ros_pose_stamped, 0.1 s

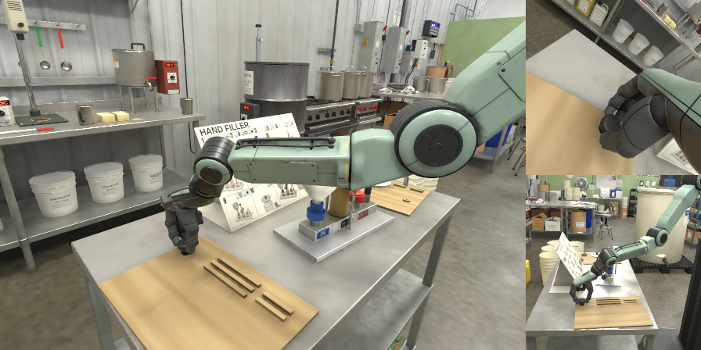R 687 367 38, 0 0 -100, 100 0 0, 28, tips 20 32 148, 31 79 150, 8 80 150, -13 49 75. Base. Camera 121 613 437, 71 -60 -36, -64 -77 3
pose: {position: {x: 0.6874, y: 0.3670, z: 0.0375}, orientation: {x: -0.706, y: -0.708, z: -0.001, w: 0.001}}
gripper: {position: 0.0283}
thumb: {thumb_x: 0.0196, thumb_y: 0.0319, thumb_z: 0.1483}
index: {index_x: 0.0312, index_y: 0.0791, index_z: 0.1499}
middle: {middle_x: 0.0084, middle_y: 0.0795, middle_z: 0.1497}
ring: {ring_x: -0.0133, ring_y: 0.0486, ring_z: 0.0748}
base: {forward: 0.0000, left: 0.0000, turn_left: 0.000}

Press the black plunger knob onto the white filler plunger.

pose: {position: {x: 0.6876, y: 0.3666, z: 0.0384}, orientation: {x: -0.706, y: -0.708, z: -0.001, w: 0.001}}
gripper: {position: 0.0132}
thumb: {thumb_x: 0.0215, thumb_y: 0.0532, thumb_z: 0.1422}
index: {index_x: 0.0293, index_y: 0.0679, index_z: 0.1469}
middle: {middle_x: 0.0072, middle_y: 0.0676, middle_z: 0.1458}
ring: {ring_x: -0.0133, ring_y: 0.0491, ring_z: 0.0719}
